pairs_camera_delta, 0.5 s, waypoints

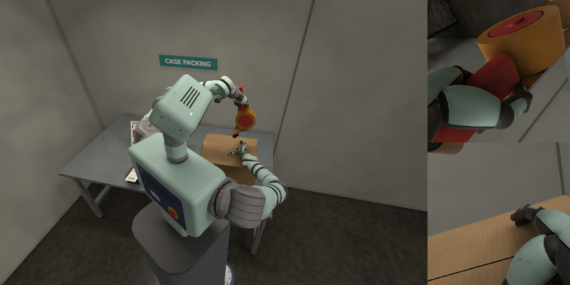R 124 37 1258, -71 -2 71, 60 -55 58, 81, tips 15 -30 90, 18 110 89, 7 111 90. L 150 -230 1079, 16 -22 96, -85 -53 1, 0, tips 47 -41 87, 17 -36 74, 4 -28 67. Base. Camera 1157, 0 -77 -64

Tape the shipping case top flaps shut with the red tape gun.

R: position x=+1 y=+3 z=+1 rotation rx=-0.1 ry=-0.3 rz=-0.3 thumb thumb_x=-9 thumb_y=-2 thumb_z=-3 index index_x=+0 index_y=+0 index_z=+1 middle middle_x=-8 middle_y=-1 middle_z=+1 | L: position x=+114 y=+43 z=+5 rotation rx=-0.6 ry=+1.1 rz=-0.4 thumb thumb_x=-26 thumb_y=-28 thumb_z=-26 index index_x=-2 index_y=-1 index_z=-31 middle middle_x=+1 middle_y=-9 middle_z=-26 | base forward=+0 left=+0 turn_left=+0.0
